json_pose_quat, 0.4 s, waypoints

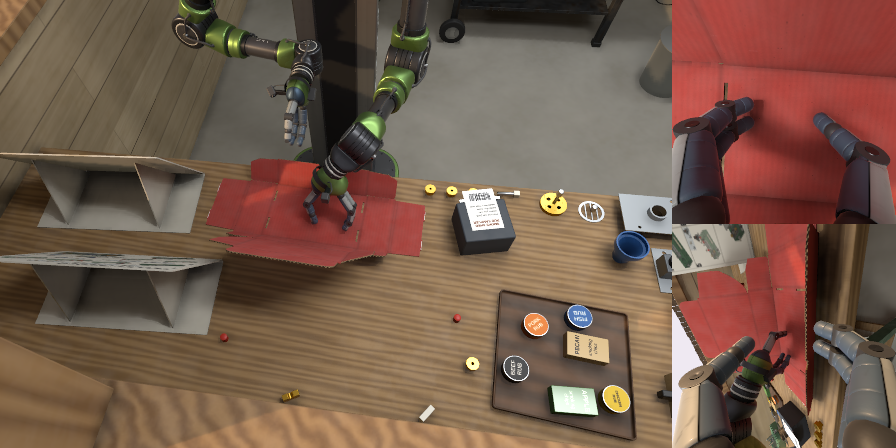R 350 -81 125, 82 -10 -57, -57 7 -82, 65, tips 0 -42 146, 12 41 146, -12 40 146. L 532 29 22, 42 0 -91, -12 -99 -5, 66, tips 0 42 145, 12 -41 146, -12 -41 146. Base. Camera 1144 141 1057, -50 -8 -86, -8 100 -4
{"right": {"position": [0.350, -0.081, 0.125], "rotation": [0.307, -0.590, 0.662, -0.346], "gripper": 0.065, "thumb": [0.000, -0.042, 0.146], "index": [0.012, 0.041, 0.146], "middle": [-0.012, 0.040, 0.146]}, "left": {"position": [0.532, 0.029, 0.022], "rotation": [0.014, -0.975, 0.063, -0.213], "gripper": 0.066, "thumb": [0.000, 0.042, 0.145], "index": [0.012, -0.041, 0.146], "middle": [-0.012, -0.041, 0.146]}, "base": [0.000, 0.000, 0.000]}

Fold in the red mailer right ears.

{"right": {"position": [0.351, -0.092, 0.123], "rotation": [0.288, -0.576, 0.688, -0.334], "gripper": 0.055, "thumb": [0.000, -0.037, 0.146], "index": [0.012, 0.036, 0.146], "middle": [-0.012, 0.035, 0.146]}, "left": {"position": [0.531, 0.031, 0.010], "rotation": [0.017, -0.976, 0.067, -0.207], "gripper": 0.070, "thumb": [0.000, 0.045, 0.146], "index": [0.012, -0.041, 0.147], "middle": [-0.012, -0.043, 0.148]}}
